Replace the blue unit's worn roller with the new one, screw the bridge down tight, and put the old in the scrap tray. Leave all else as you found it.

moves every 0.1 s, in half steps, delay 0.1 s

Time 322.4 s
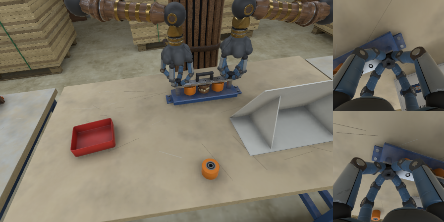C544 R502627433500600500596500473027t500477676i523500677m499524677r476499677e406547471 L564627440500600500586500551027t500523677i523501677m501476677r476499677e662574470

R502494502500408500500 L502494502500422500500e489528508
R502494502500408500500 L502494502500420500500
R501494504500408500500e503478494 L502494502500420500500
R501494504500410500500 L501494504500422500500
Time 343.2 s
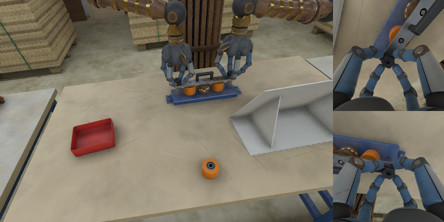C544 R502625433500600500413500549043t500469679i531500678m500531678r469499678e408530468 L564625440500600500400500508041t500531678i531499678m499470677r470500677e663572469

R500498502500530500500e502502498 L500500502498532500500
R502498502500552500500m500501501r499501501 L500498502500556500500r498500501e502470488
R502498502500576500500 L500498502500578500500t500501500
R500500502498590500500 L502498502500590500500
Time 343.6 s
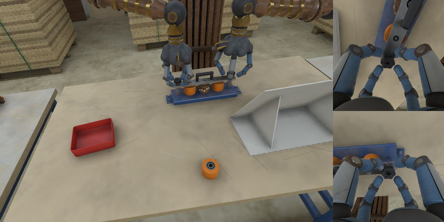C544 R502625432500600500431500573049t500465679i535500679m499534679r465500679e408530468 L564625440500600500408500539049t500534679i535500679m500466678r466500679e664569468

R500500502498590500500e500516500 L502498502500594500500e504466490
R500498502500590500500 L500498502500592500500m500500501
R502498502500590500500e502514498 L500498502500592500500e502468490
R502500502500588500500 L500498502500592500500
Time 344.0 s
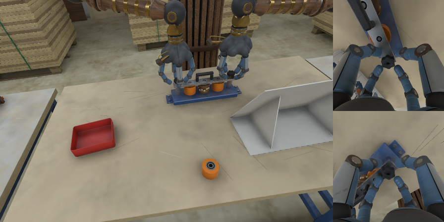C544 R502625432500600500496500600050t500465679i535500679m499535679r465500679e407533469 L564626440500600500457500590050t500535679i535500679m500465679r465500679e665561466

R502498502500588500500e502514498 L502498502500592500500e499468492
R500498502500590500500 L502498502502592500500
R500498502500590500500 L502498502500592500500
R501500504500588500500e502516498 L500498502500590500500e499476494
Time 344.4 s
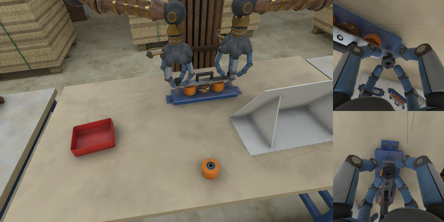C544 R502625432500600500561500579050t500465679i535500679m499535679r465500679e406537469 L564625440500600500528500596050t500535679i535500679m500465679r465500679e665554464

R502500502500588500500 L500498502500590500500
R500498502500590500500 L500498502500592500500e499474494
R500498502500590500500 L500500502500592500500
R502498502500588500500e504516499 L500498500500592500500e497476493
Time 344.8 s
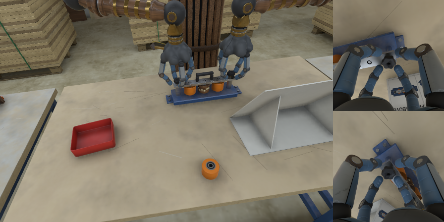C544 R502625432500600500598500521050t500465679i535500679m499535679r465500679e406540470 L564625440500600500584500554050t500535679i535500679m500465679r465500679e665548463

R500500502500588500500 L502498502500592500500
R500498502500590500500 L502498502500592500500
R500498502500590500500e504520501 L500498502500592500500e495478493
R500498502500588500500 L500498502500592500500
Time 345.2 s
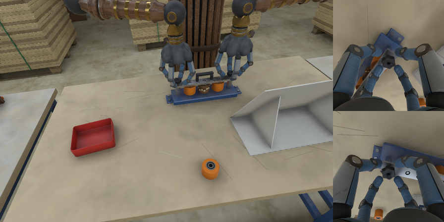C544 R502625433500600500588500453050t500465679i535500679m499535679r465500679e406545471 L564625440500600500599500484050t500535679i535500679m500465679r465500679e665543462

R500498502500588500500e504520501 L502498502500592500500
R502500502500590500500 L499498504500592500500
R502500502500590500500e504524501 L500498502500590500500e492480497
R500498502500588500500t500506500i495500500m501494500r506500500 L502500502500590500500t500495501i495500501m500507500r506500500
